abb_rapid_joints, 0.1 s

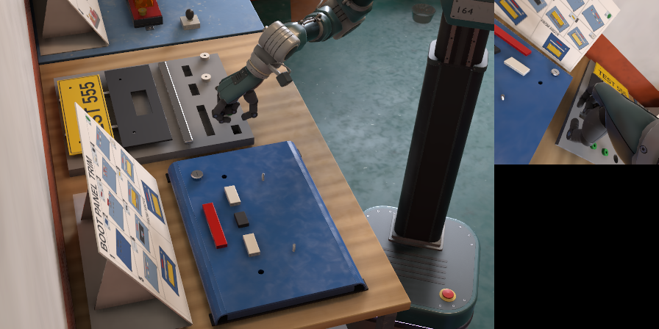R joints -31 22 41 127 13 -82 41, 272 -487 102, 0 0 -100, 51 -86 0, 14, tips 17 26 106, 18 66 107, 6 43 74, -10 40 66, -22 39 59. Torso joints 760. Base. Camera 1623 -112 1271, -71 -18 -68, -26 97 1
MoveAbsJ [-31.0,22.3,40.7,126.8,13.2,-81.6,41.2], vmax, fine, tool0;
g_MoveTo 13.5;
Set_thumb [17.1,26.2,105.7];
Set_index [17.6,66.0,106.6];
Set_middle [6.0,43.5,74.0];
Set_ring [-9.9,40.1,65.9];
Set_little [-21.5,39.1,58.9];
Set_torso [759.8];
Set_base [0.0,0.0,0.0];

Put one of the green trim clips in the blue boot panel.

MoveAbsJ [-38.5,19.4,48.7,127.2,19.5,-76.1,36.8], vmax, fine, tool0;
g_MoveTo 13.4;
Set_thumb [16.8,25.7,105.8];
Set_index [17.2,67.0,107.3];
Set_middle [6.0,43.3,74.1];
Set_ring [-10.1,40.0,66.0];
Set_little [-21.2,39.1,58.7];
Set_base [-0.1,0.1,0.0];
